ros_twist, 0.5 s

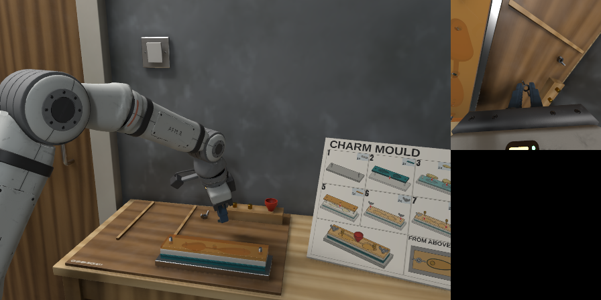R 695 64 75, 36 10 -93, 50 82 28, 14. Base. Camera 50 -509 498, 72 63 -28, 66 -75 0

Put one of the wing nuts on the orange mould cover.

twist: {linear: {x: -0.053, y: 0.008, z: 0.015}, angular: {x: -0.63, y: -0.08, z: 1.29}}
gripper: {position: 0.008}
cmd_vel: {linear: {x: 0.000, y: 0.000}, angular: {z: 0.000}}
